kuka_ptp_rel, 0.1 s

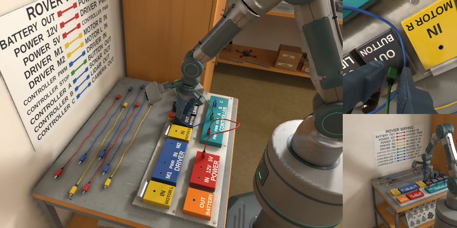R joints 6 28 119 -8 25 46, 522 -69 61, 13 -7 -99, 71 70 4, 20. Torso joints 53. Base. Camera 391 710 726, 16 -75 -65, -97 -25 5

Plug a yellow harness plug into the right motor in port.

PTP_REL {A1 -0.20, A2 -1.07, A3 -1.36, A4 -2.69, A5 2.13, A6 4.01}
GRIP(24.9)
